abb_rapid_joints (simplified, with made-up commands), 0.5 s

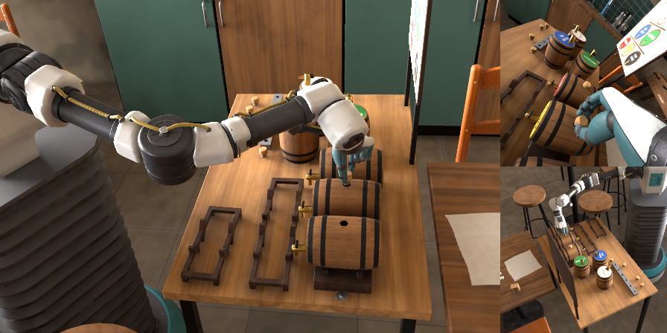R joints 13 78 65 103 -68 -50, 402 -662 172, 1 1 -100, 94 35 1, 16, tips 14 30 124, 24 59 125, 6 63 125, -10 43 56, -23 42 51. Torso joints 318. Base. Camera -405 -1150 918, 58 55 -60, 63 -77 -10
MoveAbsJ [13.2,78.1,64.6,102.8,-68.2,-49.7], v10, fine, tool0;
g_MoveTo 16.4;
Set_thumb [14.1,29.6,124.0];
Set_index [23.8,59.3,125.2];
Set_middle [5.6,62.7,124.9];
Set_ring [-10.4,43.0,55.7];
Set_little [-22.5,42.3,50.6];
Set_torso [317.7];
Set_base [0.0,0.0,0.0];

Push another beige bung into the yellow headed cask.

MoveAbsJ [16.4,75.3,62.9,99.2,-69.9,-50.4], v30, fine, tool0;
g_MoveTo 1.4;
Set_thumb [14.6,38.8,121.8];
Set_index [22.7,54.1,123.6];
Set_middle [6.4,58.4,122.8];
Set_ring [-10.5,43.2,55.3];
Set_little [-22.2,42.2,50.6];
Set_base [0.1,-0.1,0.0];
